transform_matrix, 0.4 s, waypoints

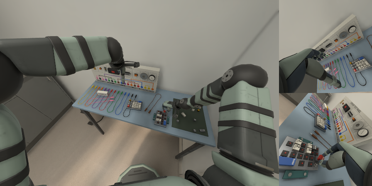R 496 -259 65, 1 0 -100, 83 56 0, 5, tips 12 28 105, 13 52 106, 5 37 58, -8 35 51. L 571 26 360, 0 0 -100, -100 0 0, 81, tips 13 10 103, 18 -89 104, 3 -89 105, -11 -90 102. Base. Camera 134 -12 685, 67 -9 -73, -13 -99 0
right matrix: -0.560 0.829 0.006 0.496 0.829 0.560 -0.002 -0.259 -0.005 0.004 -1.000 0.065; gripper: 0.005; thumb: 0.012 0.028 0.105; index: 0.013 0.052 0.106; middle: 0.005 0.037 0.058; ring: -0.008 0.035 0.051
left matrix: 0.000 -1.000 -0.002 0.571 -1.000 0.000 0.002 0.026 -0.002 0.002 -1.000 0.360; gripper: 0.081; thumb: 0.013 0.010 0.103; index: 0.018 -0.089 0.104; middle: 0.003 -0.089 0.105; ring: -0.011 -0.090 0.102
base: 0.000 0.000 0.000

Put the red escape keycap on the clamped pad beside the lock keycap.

right matrix: -0.902 0.433 0.004 0.519 0.433 0.901 0.009 -0.223 0.000 0.010 -1.000 0.057; gripper: 0.000; thumb: 0.013 0.034 0.104; index: 0.014 0.046 0.104
left matrix: 0.000 -1.000 -0.001 0.571 -1.000 0.000 0.001 0.026 -0.001 0.001 -1.000 0.360
